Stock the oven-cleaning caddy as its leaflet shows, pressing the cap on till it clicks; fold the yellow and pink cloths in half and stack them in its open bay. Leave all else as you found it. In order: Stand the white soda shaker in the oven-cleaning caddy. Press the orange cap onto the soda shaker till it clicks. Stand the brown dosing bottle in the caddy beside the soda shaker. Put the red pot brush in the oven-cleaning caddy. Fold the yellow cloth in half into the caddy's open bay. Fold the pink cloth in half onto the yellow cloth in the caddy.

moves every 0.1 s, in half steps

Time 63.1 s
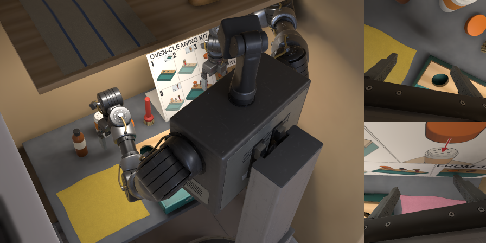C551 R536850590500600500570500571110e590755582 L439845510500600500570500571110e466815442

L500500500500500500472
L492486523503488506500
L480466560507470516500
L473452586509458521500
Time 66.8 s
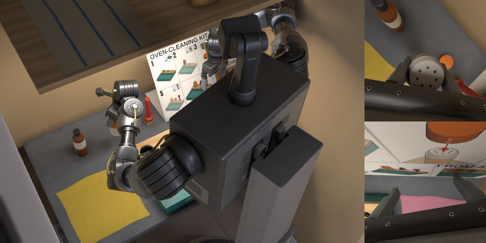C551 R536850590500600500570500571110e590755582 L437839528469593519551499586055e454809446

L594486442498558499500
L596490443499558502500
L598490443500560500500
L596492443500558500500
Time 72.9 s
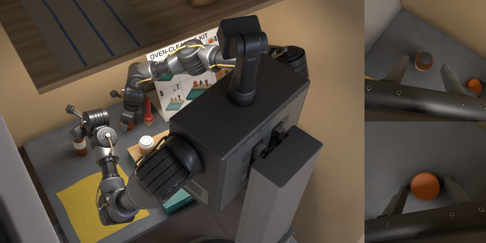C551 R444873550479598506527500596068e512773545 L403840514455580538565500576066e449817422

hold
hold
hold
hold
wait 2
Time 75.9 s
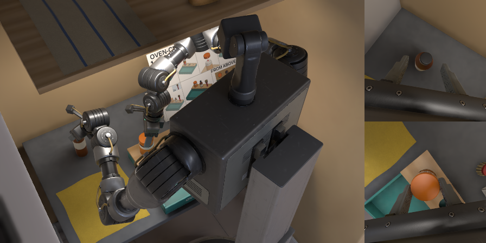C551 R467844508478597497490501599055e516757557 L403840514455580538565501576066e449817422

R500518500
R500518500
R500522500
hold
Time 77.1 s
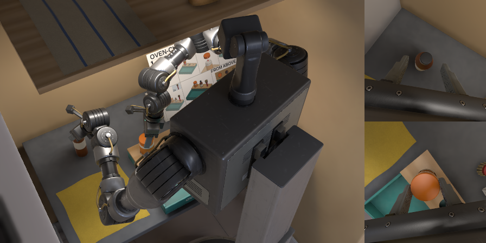C551 R467844508478597497490500599055e516758557 L403840514455580538565500576066e449817422

R500506500
R502512501500500500527
hold
hold
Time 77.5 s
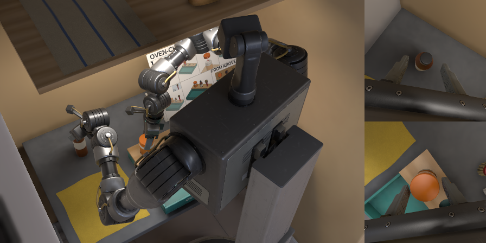C551 R467845508478597497490500599074e516759557 L403840514455580538565500576066e449817422

hold
hold
hold
L494520506
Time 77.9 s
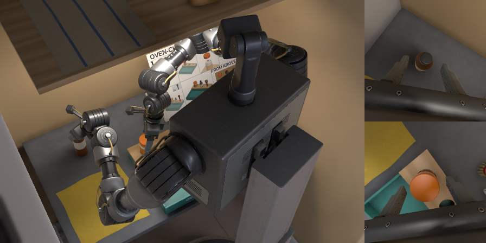C551 R467846508478597497490500599082e516759557 L403840515455580539565500576066e449817422

L486540513
L482548515
L482546515
L482546515
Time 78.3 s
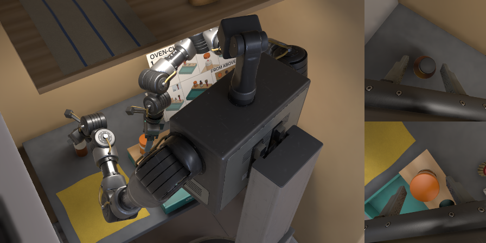C551 R467846508478597497490500599082e516759557 L399851518455581538565501576066e451817424

L485542515502500501468
L493526508
L499510502
hold
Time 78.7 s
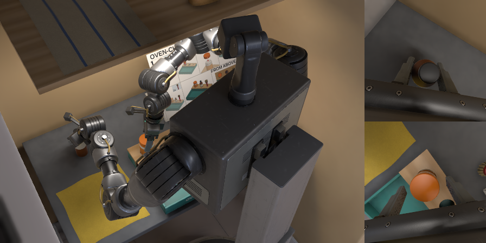C551 R467846508478597497490500599082e516759557 L398855519454580539565500576045e452817426

hold
hold
L500502500
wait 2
R514468508502502501468 L500464500
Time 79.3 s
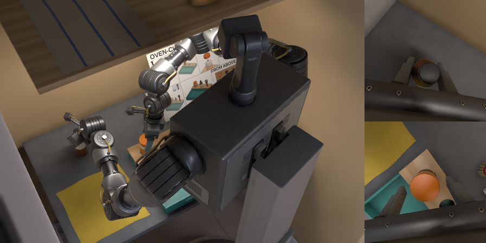C551 R467845508478597497490500599082e516759557 L398855519455580539565500576045e452817426

R533438518503506504500e514452528 L500426500
R558448539502514508500e544460549 L500404500
R578476557502522513500 L502402501
R584492567501524514500 L503402502
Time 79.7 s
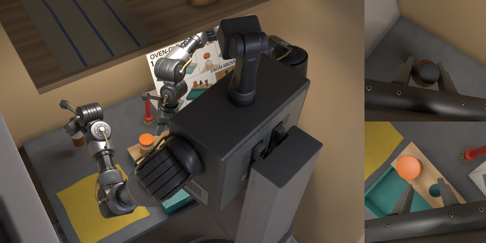C551 R480836518470595502502498600050e525753567 L398836519455580539565500576045e449815428

R580496570501524514500 L509408505
R561494568504524514500 L526422503500506500500
R537494566504524514500 L549438502500512500500
R504494566504524514500 L579456503500520500500
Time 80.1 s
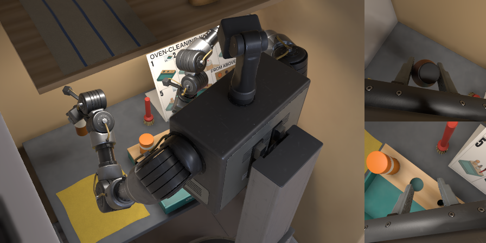C551 R491835533462592510520498598050e545754577 L406821520457580541570500572045e447813431

R478494568504524514500e544498515 L603470504500526500500
R450494569503524515500e523496508 L612478508500528500500
R427494569503524515500 L615480507500528500500
R414494569503524515500 L613482506501528498500
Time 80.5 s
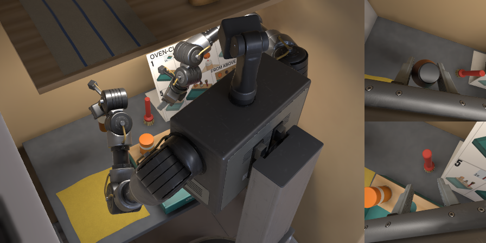C551 R479834548455587520538499593050e551754579 L430816521466580549583501556045e454816431

R414494564503524515500 L616482505501528498500
R446496539 L616480505500528500500
R483498511501504503500 L614482504500528500500
L613490503500530500500
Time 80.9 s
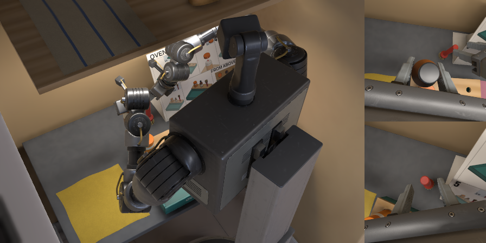C551 R470833555452584525546500589050e548755578 L454813522477580555593500538045e463819432

L607506500500530500500
L598528497500528500500
L586550493498528499500
L577568490501528498500
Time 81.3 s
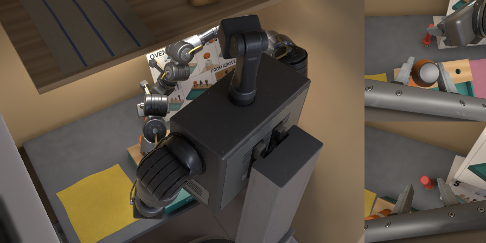C551 R470833555452584525546500589050e548756578 L474821521489581558599500517045e473822429

L573580488501528498500
R501498498 L552580488500520500500
L532572492500512500500
L514544496
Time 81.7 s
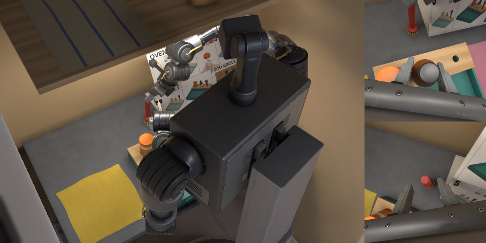C551 R470833554452584525546500589050e548755578 L484837519497580559600500504045e483826417

hold
hold
hold
L513500514
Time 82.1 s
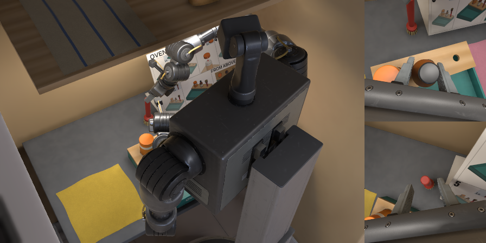C551 R470833554452584525546500589050e548755578 L485837520497580559600500504045e483827416

L525504530
L524506531
L520510522
L514514512
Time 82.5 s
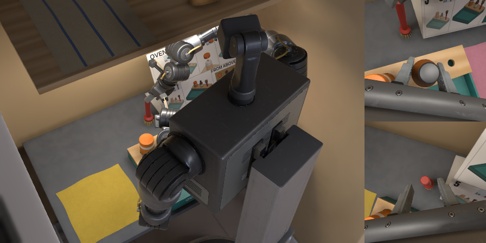C551 R470833555452584525546500589050e548755578 L490840526497580559600500504045e479825422

L505516503
L501518498
L499516497
L499510497
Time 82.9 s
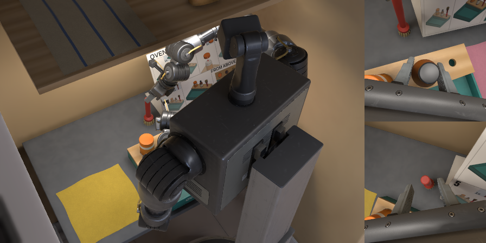C551 R470833554452584525546500589050e548755578 L490843526497580559600500504045e478825421

hold
hold
L500498500
L500502500
L500518500
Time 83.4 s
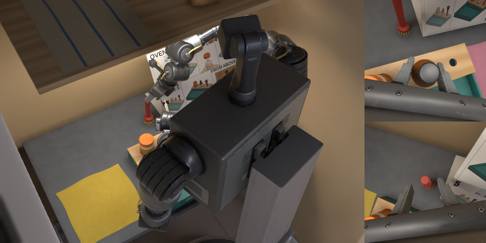C551 R470833554452584525546500589050e548755578 L490844526497580560600500504045e478825421

L500534500
L501544498
L501542498500502500527
L501526498
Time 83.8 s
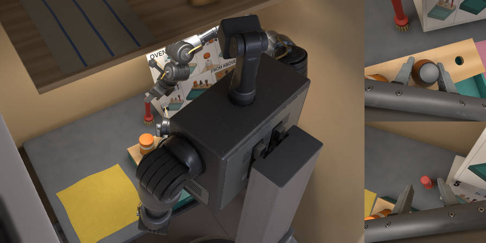C551 R470833554452584525546500589050e548755578 L490853526498580559600500504045e478826418

L500508500500500500500
hold
hold
hold
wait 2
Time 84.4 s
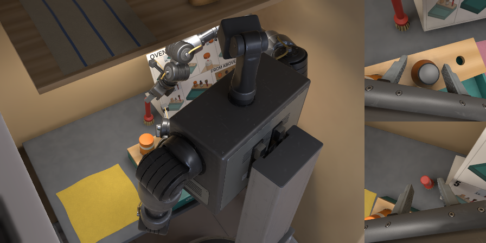C551 R470833554452584525546500589050e548755578 L490854526498580559600500504072e478826418

R494518503
R487534507e497518494
R484542507e495520493
R482540508
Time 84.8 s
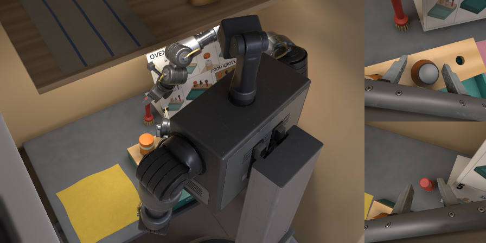C551 R468839556452584525546500589050e547759577 L490853526498580559600500504072e478826418

R483540506
R485536506500500500460
R492524502
R497510501
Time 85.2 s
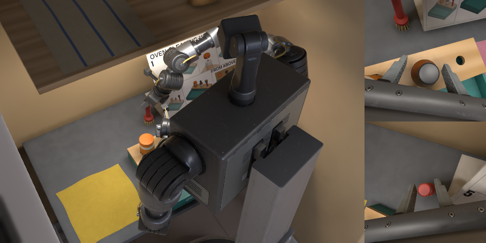C551 R464847557453585525546500589030e546764574 L490853526498580559600500504072e478826418

hold
hold
hold
hold
R500464500 L500460479
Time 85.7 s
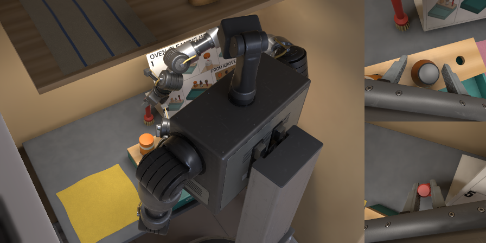C551 R464847557452584525546500589021e546764574 L490853526498580559600500504072e478826418

R500428496497500501500e497454514 L501422462503498499484
R496416479484498505500e506448517 L497416457510494494500
R492428461471498507500 L489432466519486490500
R488436452461496508500 L483444477527480488500
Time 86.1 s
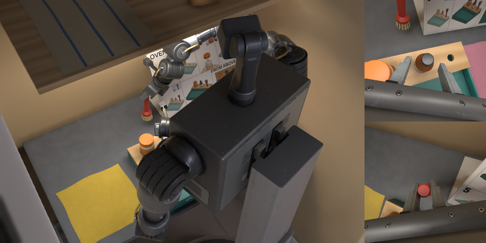C551 R464831553450585515545511589021e548755578 L489838518497576565600496509056e474826413

R487446449456496510500 L480454487533478486500
R483446445450496511500 L476462486537476482500
R484440438448494512500 L471460482540474481500e476496464
R487436433447494514500 L473456478542472482500e532516447
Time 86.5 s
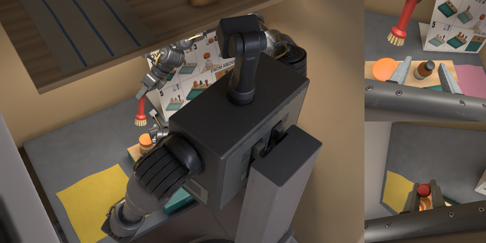C551 R460820541444581483540545580021e555754580 L484828515493556582595479523056e455822408

R489436430447494514500 L474454476542470482500e540518444
R484440429445494513500 L471454477542470482500
R477446430443494512500 L466454479543470480500
R474452428445494513500 L467456477545470481500
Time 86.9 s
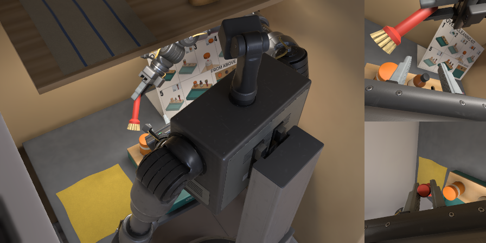C551 R457807526438562452532576557021e559759580 L478818510480531593584457532056e462825397

R475456426445494513500e498550483 L469458474545470481500
R477458423445494513500e492556477 L472458468543470480500
R474462424447496514500e487564470 L473460467542470482500
R472464423445496513500 L471462466544470483500
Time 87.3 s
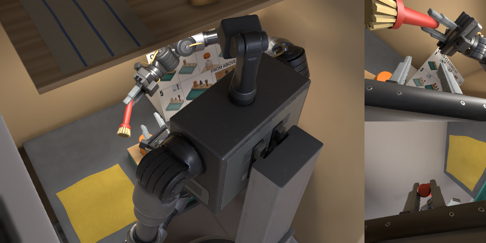C551 R451798509437532429522595522021e557771575 L471809503462505592569435532056e470826389

R472466427445496513500 L468464464545470481500
R480474445460496510500 L468468459543470480500
R491488475482498504500 L471470457542472482500e543506497
L472470455543472480500e545504502
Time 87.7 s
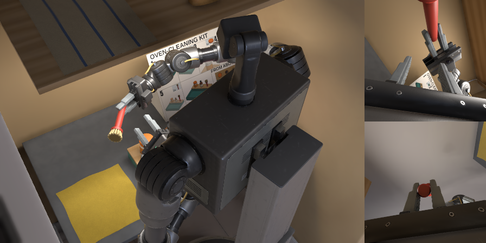C551 R447792498437506422516599495021e553783567 L464802495442484580553418522056e479827386

L472470455543470480500e557504504
L472472455542470482500e577500502
L472476455542472482500e578500507
R500500500 L479482463533478486500e553498511
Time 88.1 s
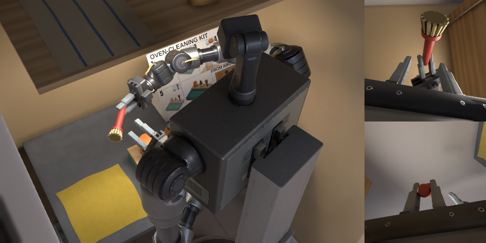C551 R447792498437506422516599495021e553783567 L458796485424472558537407503056e493827387

hold
hold
hold
L496498503
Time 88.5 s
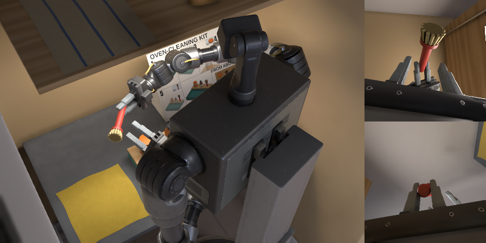C551 R447792498437506422516599495021e553783567 L457795483421470553535406499056e495827388

L480490512
L461484524
L452482533
L453484531501500498460
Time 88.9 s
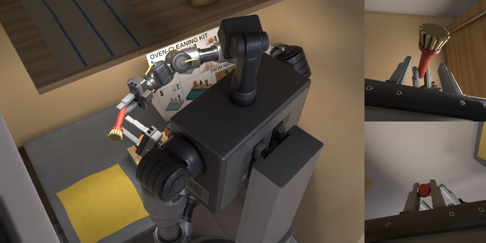C551 R447792498437506422516599495021e553783567 L450792487421470553535406499056e491828393

L470490520501500498460
L492496507498500499460
hold
L501498498500500500468
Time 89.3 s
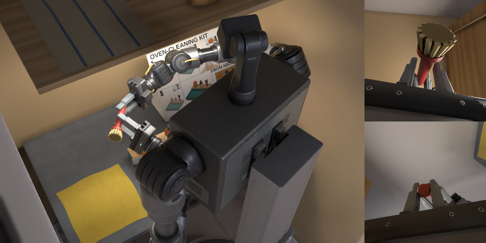C551 R447792498437506422516599495021e553783567 L446791490420471553534406499027e489828396

hold
hold
hold
hold
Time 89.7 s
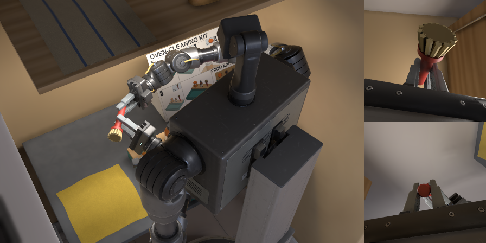C551 R447792498437506422516599495021e553783567 L446791490420471553534406499021e489828396

hold
hold
R500502500500500500524
hold
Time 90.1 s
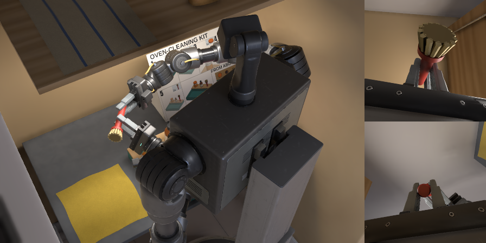C551 R447792498437506422516599495022e553783567 L446791490420471553534406499021e489828396

hold
hold
hold
hold
R504498505
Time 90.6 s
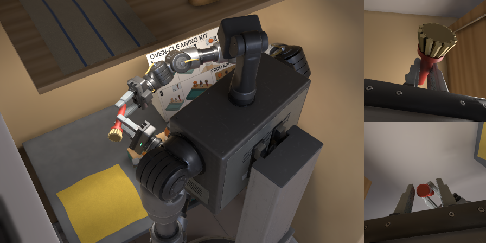C551 R447793498437506422516599495045e553783567 L446791490420470553534406499021e489828396

R526496531
R550496558504500500500 L505502503496502503500
R563498560520502497500 L536514518483512514500
R561502547536504493500 L566530534468522525500e472500473
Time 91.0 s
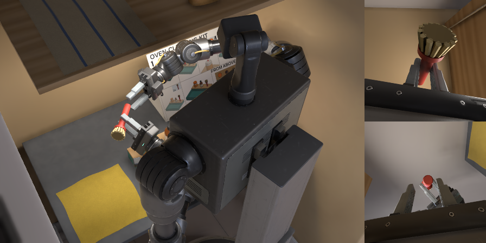C551 R458792509436515424518598505045e563779573 L451793493426470560541409505021e488828394

R557508534547504490500 L577538538460526530500e467498473
R548508524547504490500 L574538536460526530500e469498478
R531506515530502491500 L575540537460528530500e470498483
R510502506509500496500 L576542540460528530500e471498491
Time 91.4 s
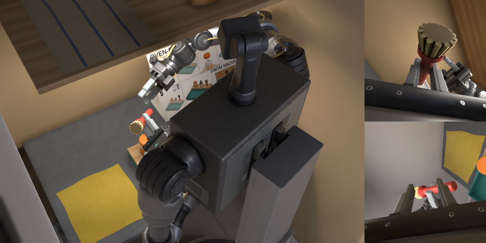C551 R466794513436538433524592529045e571767579 L468801501446476581562424520021e482828390

L577546543457528531500e473498499
L574548544457528531500e475498509
L570550543457528531500
L566550541460528530500
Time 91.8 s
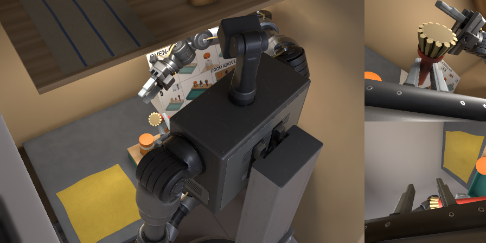C551 R466793514436538433524592529045e571766579 L483812510467494594582449525020e477828391

L565552543458528530500
L564554545457528531500
L562554546458528530500e490500551
L562558546458528530500e492498560
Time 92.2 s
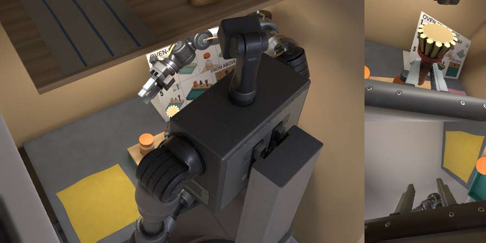C551 R466794514437538433524592529045e571766579 L497824520486518597596477518020e475828400

L560558545460526530500e501496564
L557558541460526530500
L543558531470520522500
L524556518482512513500
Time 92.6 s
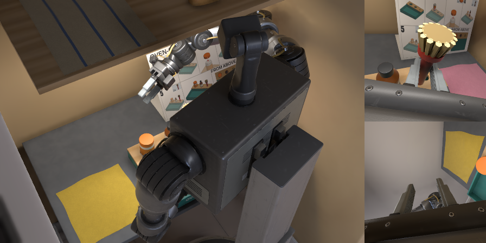C551 R466793514436538433524592529045e571766579 L508837528496540592600499505020e475827412

L510536506491506504500
L501512498497502501500
hold
hold
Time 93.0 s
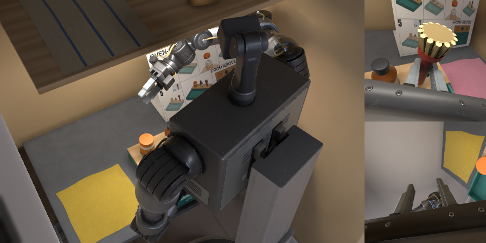C551 R466793513437538433524592529045e571766579 L508840528497542591600500504020e475826413

hold
hold
L509500521
L517502539
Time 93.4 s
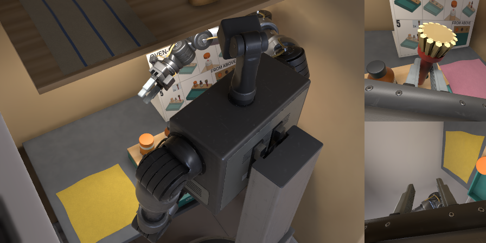C551 R466793513437538433524592530045e571766579 L510840531497542591600500504020e476826414

L519504545
L516508537
L511512522
L503516506
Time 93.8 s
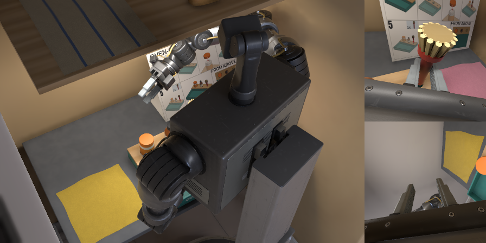C551 R466794514436538433524592529045e571766579 L513842538497542591600500504020e480825421

L498520499e495498502
L499520497
L500512500
hold
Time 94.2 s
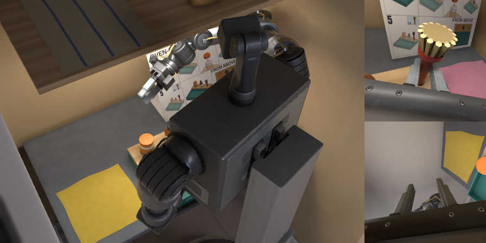C551 R466794514437538433524592529045e571766579 L512846538497542591600500504020e480825421

L500500500
hold
L499502497
L499518497
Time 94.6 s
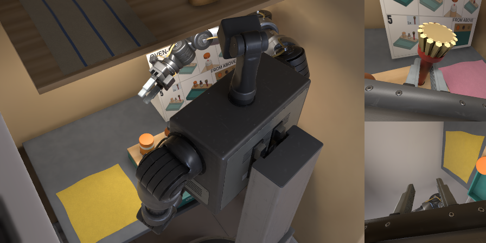C551 R466793514437538433524592529045e571766579 L512846537497542591600500504020e480825421

L500536500
L500544500
L500540500500500500530
L501526498
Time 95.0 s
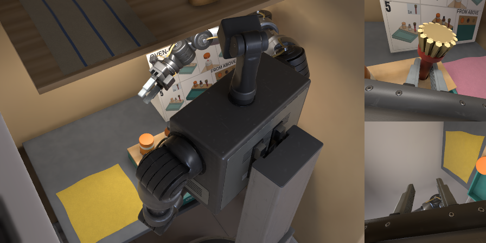C551 R466793514437538433524592529045e571766579 L512855538497542591600500504020e481825420

hold
hold
hold
hold
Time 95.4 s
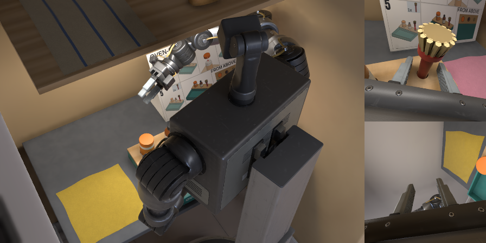C551 R466793514437538433524592529045e571766579 L512856537497542591600500504050e481826420

hold
hold
hold
R507500458520492504495 L496482461
R515498419540484511500e448474503 L490464423498498499490e476512436
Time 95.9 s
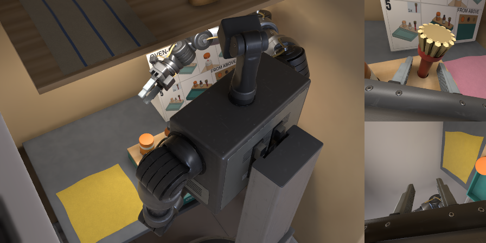C551 R467794511437541434522591535045e569765579 L512854535497542591600500504050e480826417

R512500404550480514500 L467462411500488491500e479510427
R506506414551480512500 L437468419501474482500e490506431
R497520439549480511500 L420472430498468478500
R483534468547482510500 L413476438498466478500
